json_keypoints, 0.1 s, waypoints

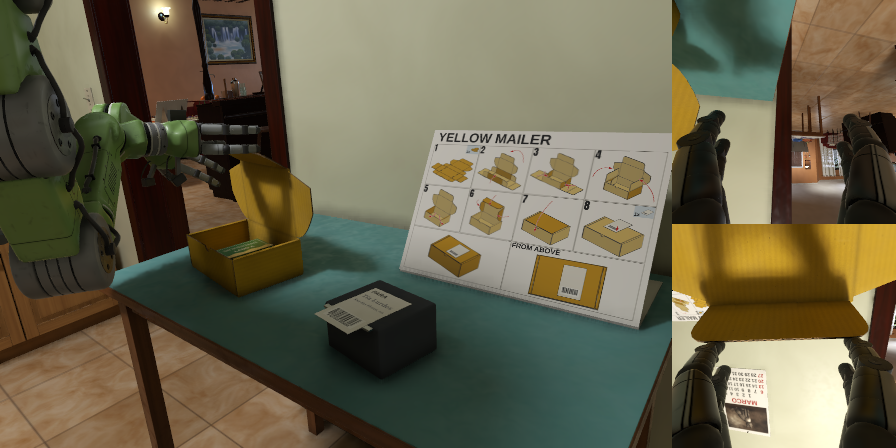R 503 46 285, 98 -13 -12, 13 99 1, 126, tips 17 -74 146, 18 75 146, -18 74 146, -18 -74 147. L 545 309 177, 77 17 -61, -21 98 0, 126, tips 18 74 147, 18 -74 147, -18 -74 147, -18 74 147. Base. Camera -49 -793 388, 67 68 -29, 70 -71 -8
{"right": {"points": [385.3, 61.2, 299.1, 494.0, -26.5, 284.4, 512.9, 118.3, 285.4], "thumb": [17.3, -74.0, 146.3], "index": [18.4, 75.2, 146.4], "middle": [-18.4, 74.2, 146.3], "ring": [-18.4, -74.3, 146.8]}, "left": {"points": [452.8, 289.1, 250.8, 529.9, 380.7, 177.4, 561.1, 238.0, 177.5], "thumb": [18.3, 74.5, 147.0], "index": [18.4, -74.2, 146.9], "middle": [-18.4, -73.8, 147.0], "ring": [-18.4, 73.9, 146.7]}, "base": [0.0, 0.0, 0.000]}

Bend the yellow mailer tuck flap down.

{"right": {"points": [389.4, 60.7, 265.2, 494.3, -26.7, 231.9, 513.1, 118.2, 231.5], "thumb": [20.2, -74.0, 146.2], "index": [18.4, 74.4, 146.2], "middle": [-18.4, 74.3, 146.7]}, "left": {"points": [455.3, 289.2, 250.3, 532.2, 380.9, 176.7, 563.5, 238.1, 176.7], "thumb": [18.3, 73.9, 146.9], "index": [18.4, -73.9, 147.1], "middle": [-18.4, -73.7, 147.1], "ring": [-18.4, 73.6, 146.9]}, "base": [0.5, -0.3, 0.000]}
